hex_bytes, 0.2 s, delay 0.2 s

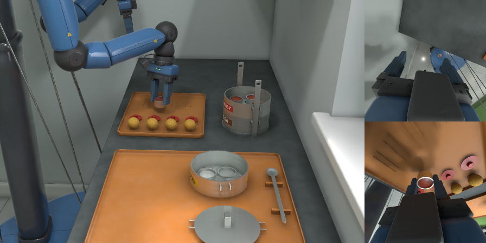R -72 620 1383, -9 99 -14, 84 0 -54, 41. L -215 492 1819, 13 99 11, 14 9 -99, 94. Base. Camera 1494, 0 45 89, 100 0 0

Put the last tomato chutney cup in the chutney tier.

832A126F07E58208079AF800800800800800800000800800800
